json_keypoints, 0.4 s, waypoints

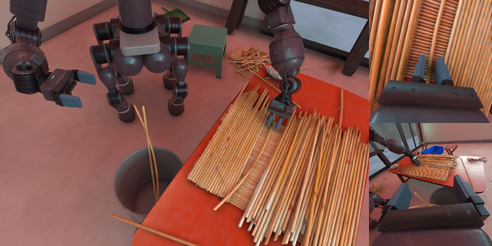R 616 -173 313, 32 94 -10, 95 -31 5, 94. L 656 516 33, 44 -34 -83, -61 -80 0, 24. Camera 1142 34 767, -60 12 -79, 18 98 1
{"right": {"points": [578.1, -286.0, 325.1, 562.0, -154.9, 310.1, 670.1, -190.7, 315.4]}, "left": {"points": [602.7, 557.1, 132.5, 642.6, 498.7, 33.1, 669.2, 533.6, 33.0]}}

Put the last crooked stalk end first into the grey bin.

{"right": {"points": [578.0, -285.9, 325.1, 561.9, -154.8, 310.2, 670.1, -190.6, 315.5]}, "left": {"points": [602.8, 556.5, 125.4, 642.9, 498.4, 25.9, 669.4, 533.3, 25.9]}}
